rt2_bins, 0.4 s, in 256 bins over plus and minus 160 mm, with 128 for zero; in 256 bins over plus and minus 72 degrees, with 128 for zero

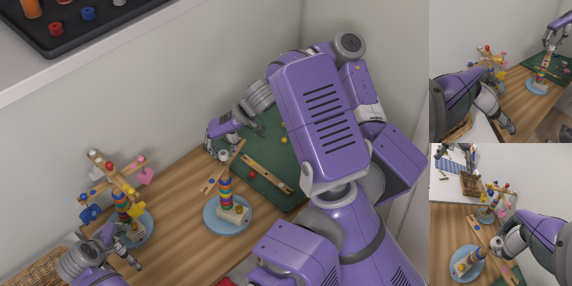R 422 -36 294, 1 -1 -100, 82 58 0, 22, tips 15 26 125, 24 64 126, 6 61 125, -10 43 56. L 423 323 267, -25 -43 -87, -87 50 0, 96, tips 15 12 123, 21 -106 124, 4 -106 125, -13 -107 122. Base. Camera -219 681 1344, 47 -50 -72, -77 -63 -6

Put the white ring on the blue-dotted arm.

0 128 128 109 128 128 128 239 128 128 128 128 128 128 128 128 128 128 128 128 128 128 128 128 128 128 0 128 128 128 128 128 128 128 128 128 128 128 128 128 128 128
